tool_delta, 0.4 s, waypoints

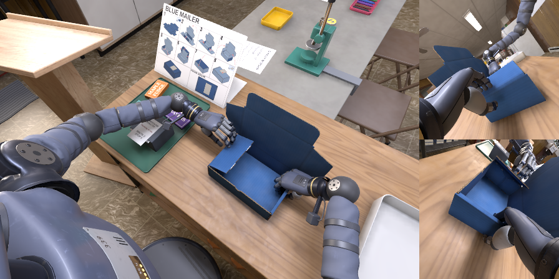R 224 777 258, 0 100 0, -75 0 66, 12, tips 15 37 124, 21 64 124, 4 65 124, -13 61 122, -27 63 109. L 23 707 421, 55 73 -40, -59 68 43, 35, tips 15 -22 124, 21 -71 125, 4 -72 125, -12 -74 122, -28 -75 109. Base. Camera 794, -4 85 53, 100 4 0

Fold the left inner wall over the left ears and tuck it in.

R499500502500499500499t500501500i500502500m500499500r500500500l500501500 L501504517481500500501t500500500i501497501m500500500r500500500l500500500 B500500500
